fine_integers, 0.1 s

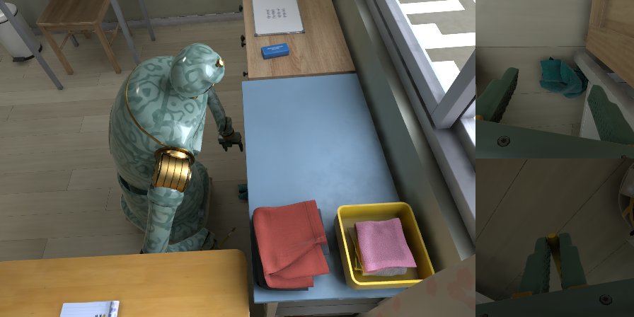R 244 -280 209, 3 -1 -100, -83 55 -3, 12. L 320 267 277, 16 -1 -99, 98 -11 16, 75. Base. Camera 474 -722 1695, -8 55 -83, 100 5 -6
24405,-28045,20906,-14769,27429,-354,1194,32046,26726,27739,22592,20117,1670,7529,0,0,0

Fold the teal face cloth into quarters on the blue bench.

23567,-28082,20768,-16939,26276,-508,0,32049,26728,27730,22591,20116,1670,7529,7,-1,0
